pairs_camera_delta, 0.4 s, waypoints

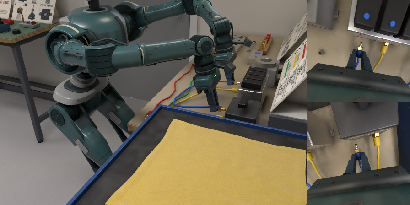R 199 12 990, 27 89 37, -44 46 -78, 16. L 296 -84 1157, 27 89 36, -44 45 -78, 16. Base. Camera 547, -4 -87 -48

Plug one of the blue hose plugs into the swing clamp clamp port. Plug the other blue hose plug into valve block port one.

R: position x=+5 y=+4 z=-8 rotation rx=+0.3 ry=+0.0 rz=+0.9 grip=-16 | L: position x=+12 y=-3 z=+3 rotation rx=+0.4 ry=-0.1 rz=+0.2 grip=-16 | base forward=+0 left=+0 turn_left=+0.0
